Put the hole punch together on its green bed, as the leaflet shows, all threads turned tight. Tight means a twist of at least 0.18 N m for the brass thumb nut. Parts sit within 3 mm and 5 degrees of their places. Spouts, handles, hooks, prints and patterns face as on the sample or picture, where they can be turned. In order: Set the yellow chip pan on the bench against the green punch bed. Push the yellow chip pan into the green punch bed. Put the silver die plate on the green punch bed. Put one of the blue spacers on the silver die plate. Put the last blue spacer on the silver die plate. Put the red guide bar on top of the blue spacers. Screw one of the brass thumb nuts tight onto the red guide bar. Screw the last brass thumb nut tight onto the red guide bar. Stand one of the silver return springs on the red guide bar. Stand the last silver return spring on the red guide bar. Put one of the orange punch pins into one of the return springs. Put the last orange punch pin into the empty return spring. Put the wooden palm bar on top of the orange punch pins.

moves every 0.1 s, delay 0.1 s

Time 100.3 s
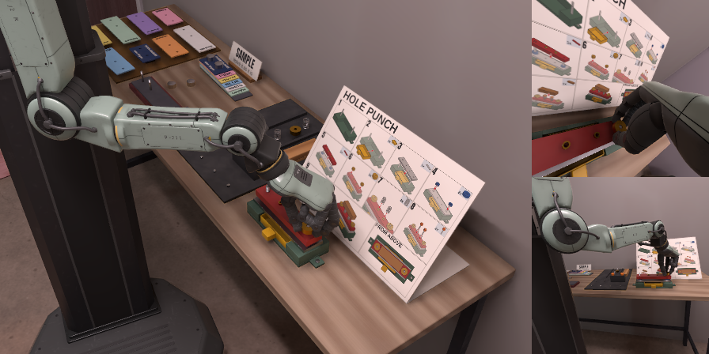C541 R520713461500600500598500481016t513537648i532569649m506574650r486552568e405653477

Rt510517495i498492497m500491496
Rt500500499i500501500m500499500
Rt500499500m500501500
Ri499501500
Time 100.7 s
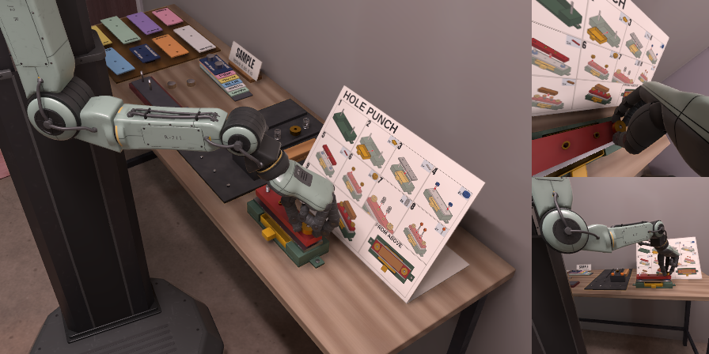C541 R520713461500600500598500481017t513536647i532569649m506575650r486552568e405653477

Rt501500500i499501500m500501500
R499500498500501500500t501500500i499501500m500502500
Rt502497500i499505500m500506500r500499502
Rt504494500i500512499m501509500r500498506
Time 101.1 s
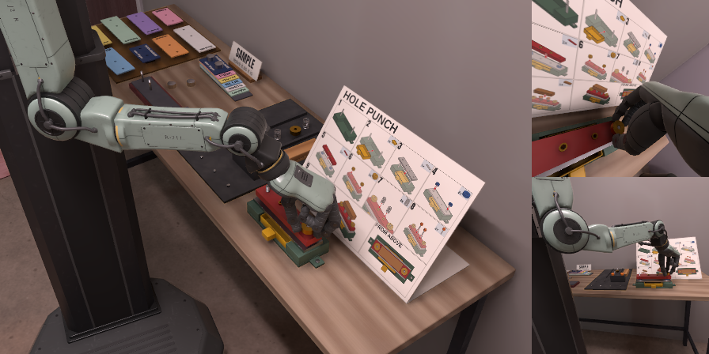C541 R521713460501600500598499479023t513533648i532573650m506576650r486552568e405653477

Rt505493501i500515499m501509500r500497508
Rt504496501i499509500m501505500r500498508
Ri499502501m501501500r500499506
hold
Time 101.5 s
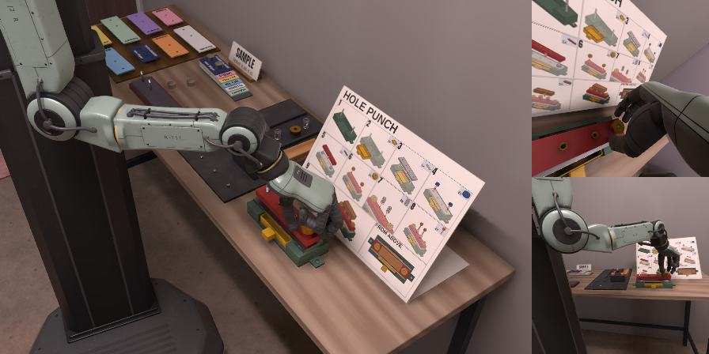C541 R520713460500600500598500479041t518526649i531587649m507586650r487549576e405653477

R500492502t501501500r500500502
R499482504500499500500
R494483518500494500500
R489492537500487501500
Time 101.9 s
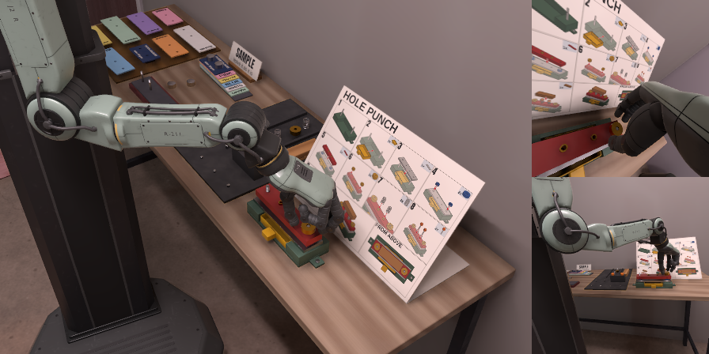C541 R520709461501600500598499479039t519527649i531585650m508585650r487549579e405653477

R485499551500483501500
R483500558500481500500
R481501560500480500500
R482501560501479500500
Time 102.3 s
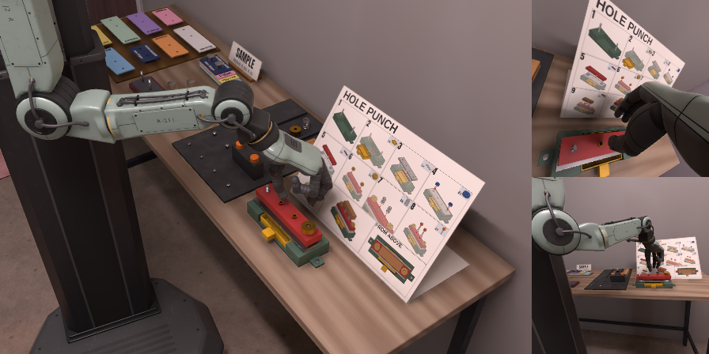C541 R514707481500600499600500503039t519527649i531585650m508585650r487549579e398653478

R482501560502479501500
R482500561501479501500
R483501562501479500500
R485502562502477500500
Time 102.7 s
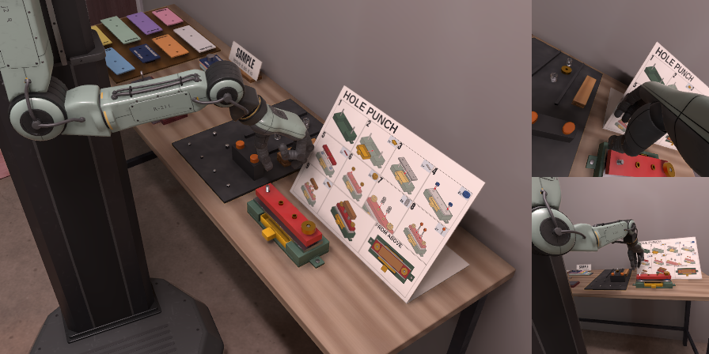C541 R506707508500600498594501534039t519527649i531585650m508585650r487549579e395653477

R492504559502474501500
R501507554501472501500
R510510547501470501500
R518511540502469501500
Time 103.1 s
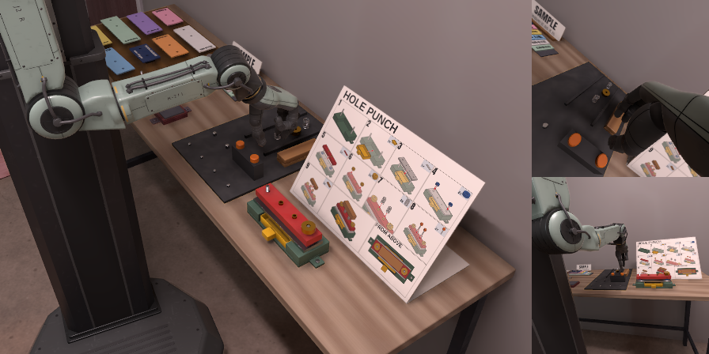C541 R503709534500600498574501567039t519527649i531585650m508585650r487549579e403653479

R522511533502471500500
R522511529501473500500
R520511526501474500500
R519509523501477500500
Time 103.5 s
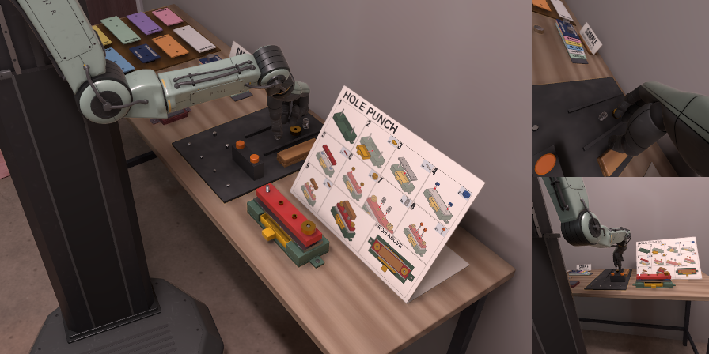C541 R511714549500600499538501593039t519527649i531585650m508585650r487549579e425650488

R516508518501482500500
R512505513501487500500
R506502507501492500500
R502500503
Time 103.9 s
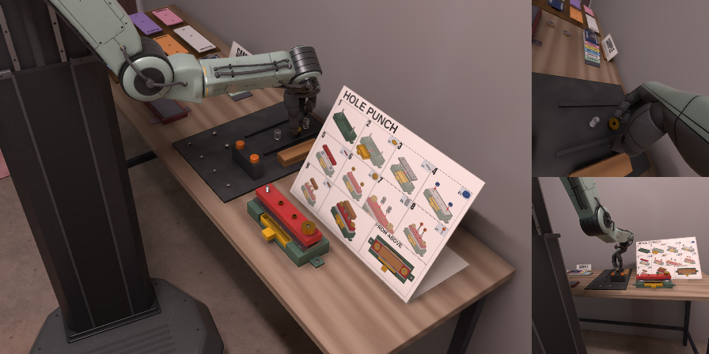C541 R518718558500600499510501600039t519527649i531585650m508585650r487549579e442643495

hold
hold
R498501505t500502500i500497500m500498500
R497502510t500504499i500497499m500498499
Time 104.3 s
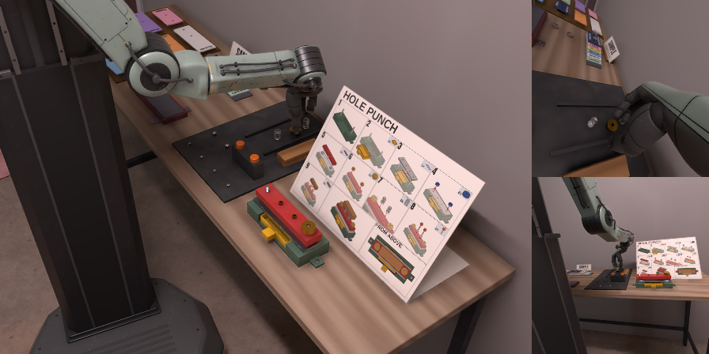C541 R518718559500600500507500600039t519527649i531585650m508585650r487549579e444642496

R497503510t501516497i499492498m500493498r500500498
R498504507t500501500i500499500m500499500r500500501
R499506503t501509498i500495499m500496499r500500499
R500508500t499493501i501503501m500502501r500500501
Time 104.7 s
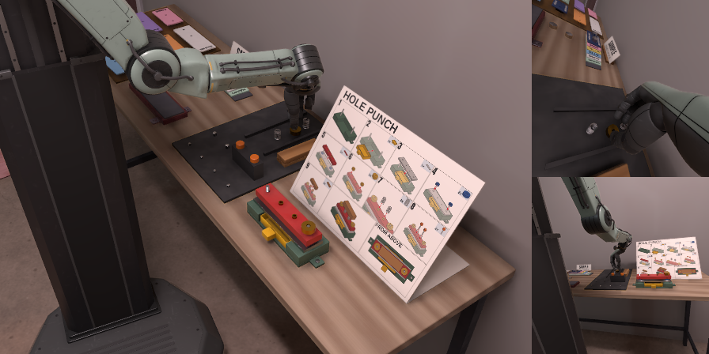C541 R517720562500600500507500600024t520537647i530579649m508580649r487549578e444641498

R500510499
R500511500i500503501r500500501
R500510500
R500508500
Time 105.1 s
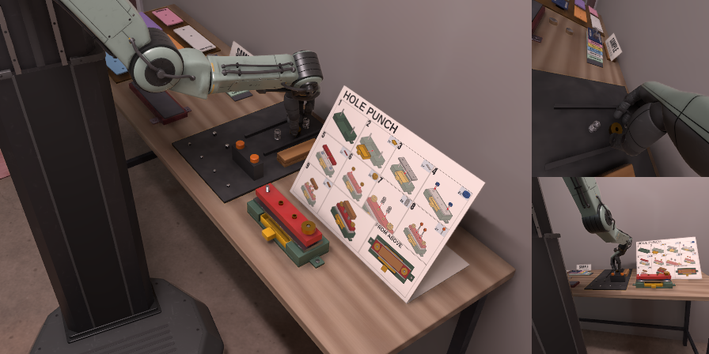C541 R517724562500600500507500600032t519531648i531582650m508582650r487549579e446640498

R500505500500500500500
hold
Rt500499501
hold
Rt500499501i500498500m500499500
Rt500503500i500495500m500495500
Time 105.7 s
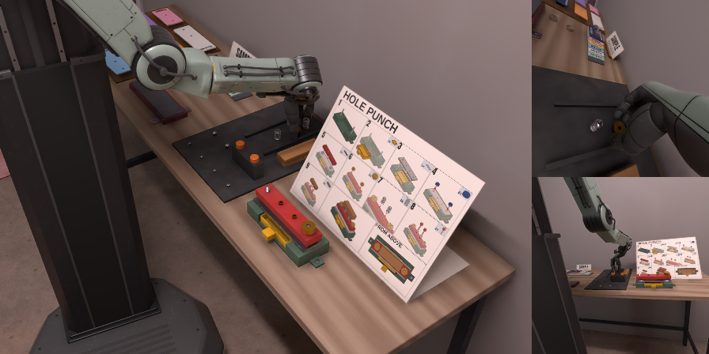C541 R517726563500600500507500600031t520532649i531582650m508582650r487549580e447640499

Rt500504500i500495500
Rt500505500i500494500m500495500
Rt500504500i500494500m500495500
Rt499499500i500494500m501500500
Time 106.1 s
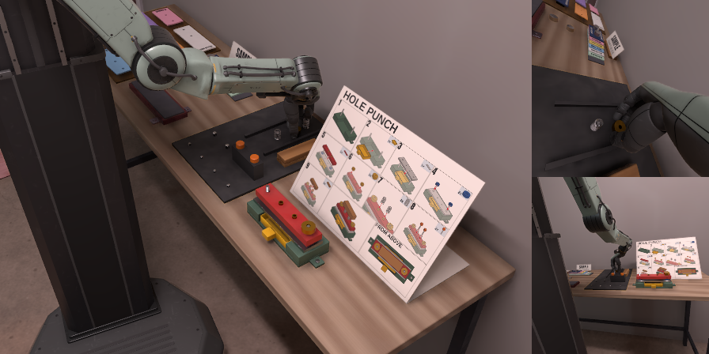C541 R517726562500600500507500600022t520535649i531575650m508578650r487549580e447640499

Ri500494500m500501500
Rt500508498i499497499m500497499r500500499
Rt502517496i499496498m499493498r500500496
Rt502514497i499498498m500494498
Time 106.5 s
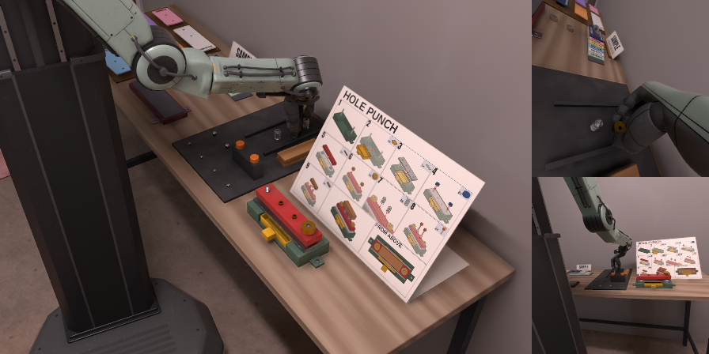C541 R517726563500600500507500600020t519535649i531572650m508577650r487549579e447640499

R500498499t502513497i499495498m500494498r500500496
R499489498t501513496i499494498m500493497r500500497
R498481494r500500497
R494481479r500501497
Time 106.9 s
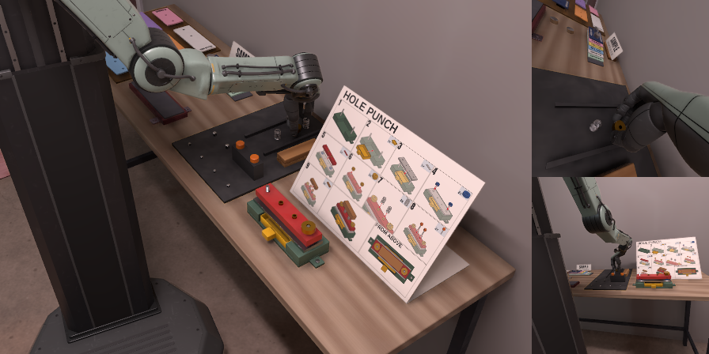C541 R517723562500600500507500600019t520537648i531573650m508577650r487549574e445640498

R490485462t501515496i499493498m499492497r500501497
R487488450t501517495i499492497m499491496r500501497
R486488445t502518494i499491497m499490496r500501497
R486488444r500501497
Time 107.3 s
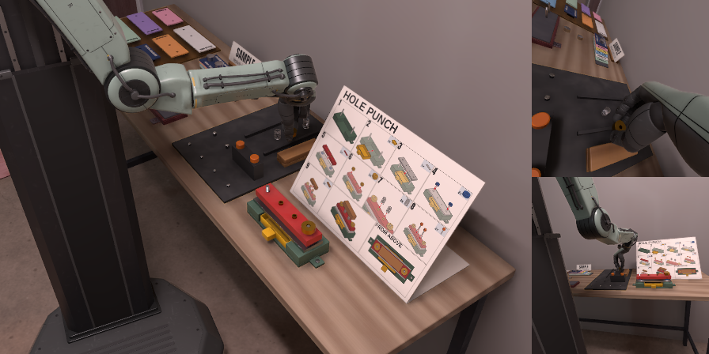C541 R513716544501600500507500600018t520537648i531572650m508577650r487550570e436646490

R485488443
R485488443r500501498
R486487443
R486487444
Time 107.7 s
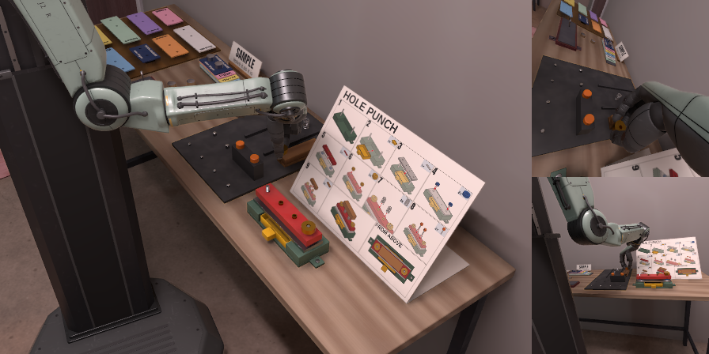C541 R506710519501600501507499600018t520537648i531572650m508576650r486551567e424650481

R486489446
R488490453
R490492462
R494498474
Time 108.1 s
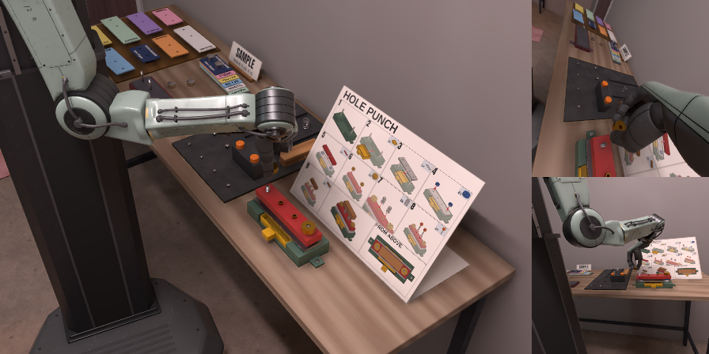C541 R500705497501600501507499600018t520537648i531572650m508576650r486551567e418652476

R497504485
R498504494
hold
R500500500
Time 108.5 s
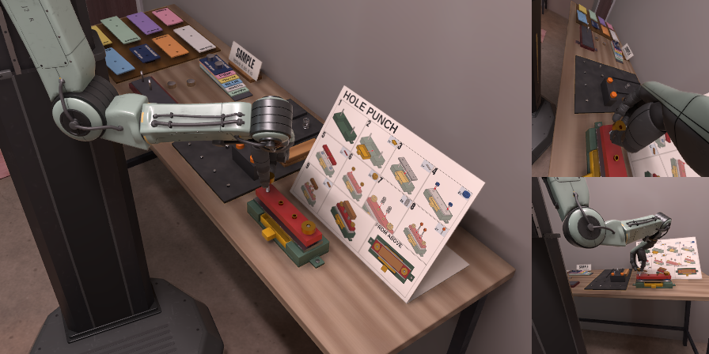C541 R499706491500600500507500600018t520537648i531572650m508576650r486551567e417652475

hold
hold
R500504499
R500507499
R500507499
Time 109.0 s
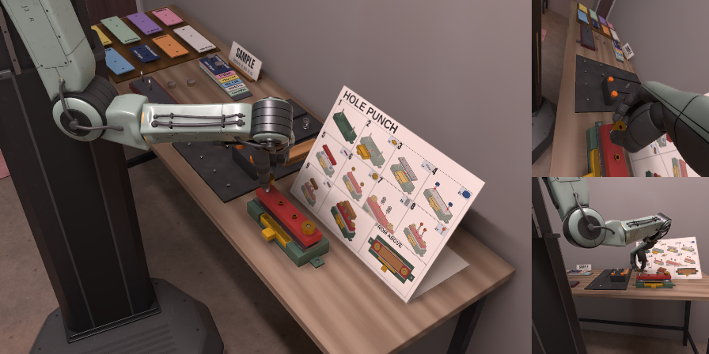C541 R499707491500600500507500600018t520537648i531572650m508576650r486551567e417652475

R500506500
R500503500
hold
hold
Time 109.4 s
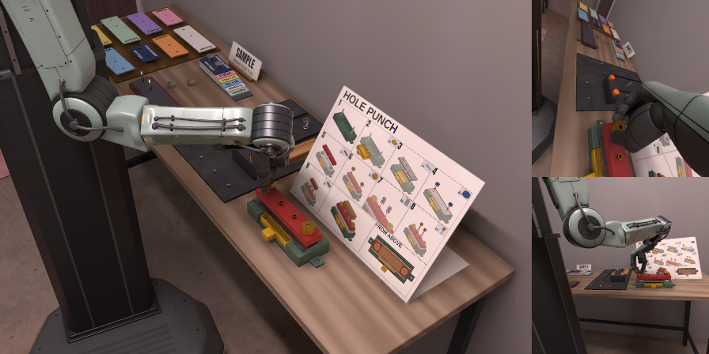C541 R499709491500600500507500600018t520537648i531572650m508576650r486551567e417652475

R500502500501500500500
R500504500501502499500t501518495i498492497
R500504500501514499500
R499504501500527500500
